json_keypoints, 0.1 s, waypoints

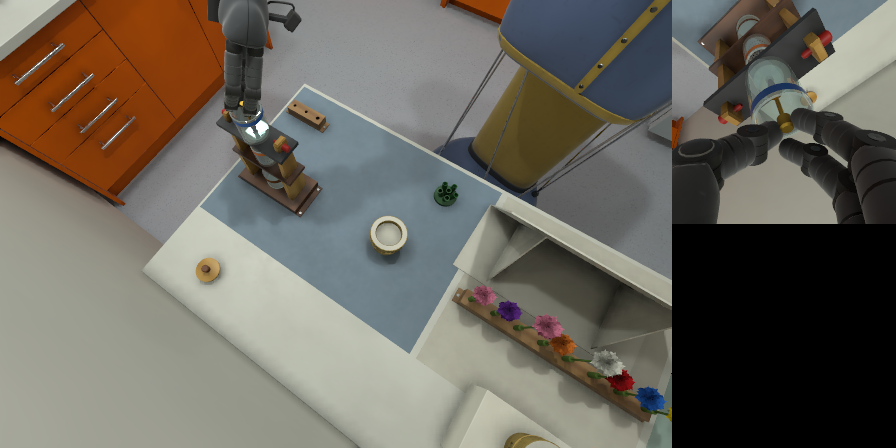R 772 -323 323, 48 8 -88, 39 88 29, 0, tips 0 -12 176, 15 15 179, -15 6 176. Base. Camera 885 102 782, -18 -27 -94, -76 65 -4
{"arm": {"points": [715.1, -332.0, 428.2, 768.4, -332.0, 320.2, 776.4, -314.0, 326.1], "thumb": [0.0, -12.4, 176.4], "index": [15.2, 15.0, 178.5], "middle": [-15.2, 6.2, 176.4]}, "base": [0.0, 0.0, 0.000]}

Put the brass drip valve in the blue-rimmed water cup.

{"arm": {"points": [715.5, -330.6, 426.3, 768.8, -331.2, 318.4, 776.5, -313.6, 324.0], "thumb": [0.0, -6.7, 173.7], "index": [15.2, 6.9, 175.6], "middle": [-15.2, 5.9, 176.3]}, "base": [0.0, 0.0, -0.001]}
